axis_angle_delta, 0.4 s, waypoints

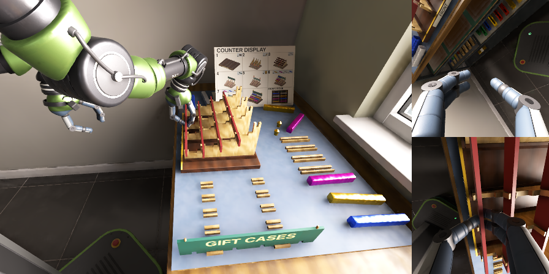R 551 -66 100, 11 -11 -99, 69 -71 16, 0, tips 0 -8 144, 12 9 146, -12 8 147. L 303 142 135, 42 -11 -90, -91 -2 -42, 36, tips 0 27 146, 12 -26 147, -12 -26 147. Base. Camera 137 -508 523, 60 49 -64, 64 -77 1

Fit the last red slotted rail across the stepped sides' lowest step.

right position: 0.0 0.0 -1.3; rotation: 0.24 0.97 -0.02 0.3; thumb: 0.0 2.8 -1.9; index: 0.0 -2.9 -1.7; middle: 0.0 -2.9 -1.7
left position: 0.0 0.0 0.0; gripper: 3.6; thumb: 0.0 0.0 0.0; index: 0.0 0.0 0.0; middle: 0.0 0.0 0.0
base: 0.0 0.0 0.0
